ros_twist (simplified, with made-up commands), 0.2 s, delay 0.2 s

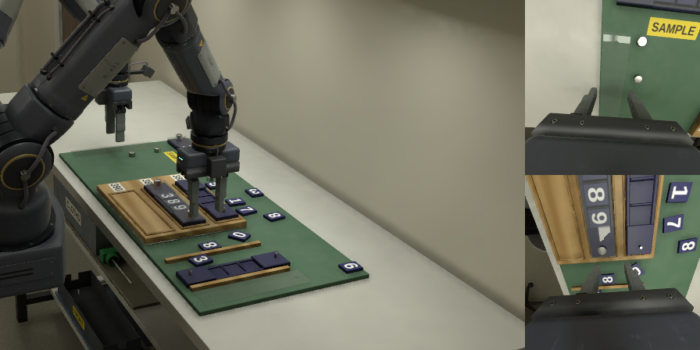R 441 -129 70, 0 0 -100, 100 2 0, 43. L 440 386 55, 0 0 -100, 0 -100 0, 57. Base. Camera -213 -1474 726, 46 81 -36, 88 -48 6

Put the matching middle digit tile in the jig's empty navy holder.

right_twist: {linear: {x: -0.021, y: -0.067, z: -0.034}, angular: {x: 0.00, y: 0.00, z: 0.00}}
right_gripper: {position: 0.043}
left_twist: {linear: {x: 0.000, y: 0.000, z: 0.000}, angular: {x: 0.00, y: 0.00, z: 0.00}}
left_gripper: {position: 0.057}
cmd_vel: {linear: {x: 0.000, y: 0.000}, angular: {z: 0.00}}
